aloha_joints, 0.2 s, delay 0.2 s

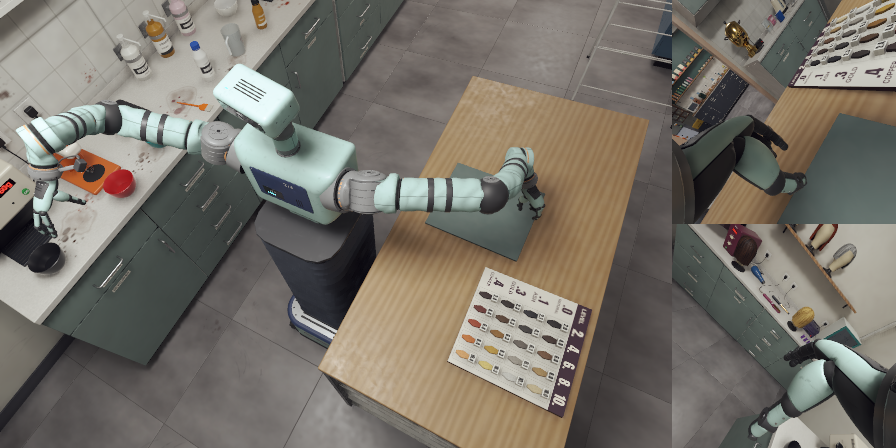R joints 101 88 -54 95 133 -115 71, 440 -344 1429, 0 0 -100, 100 0 0, 81, tips 13 -10 103, 18 89 104, 3 90 105. L joints -53 84 -98 75 86 92 31, -322 636 991, 0 -1 -100, -33 -94 1, 24, tips 13 -14 104, 13 -65 105, 6 -37 62. Torso joints 375. Base. Camera 529 557 2213, -39 -33 -86, -48 87 -12
[-0.917, 1.475, -1.708, 1.317, 1.501, 1.600, 0.543, 0.30, 0.013, -0.014, 0.104, 0.013, -0.065, 0.105, 0.006, -0.037, 0.062, 1.756, 1.543, -0.948, 1.660, 2.315, -2.009, 1.237, 1.00, 0.013, -0.010, 0.103, 0.018, 0.089, 0.104, 0.003, 0.090, 0.105, 0.375, 0.000, 0.000, 0.000]

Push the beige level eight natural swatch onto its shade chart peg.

done
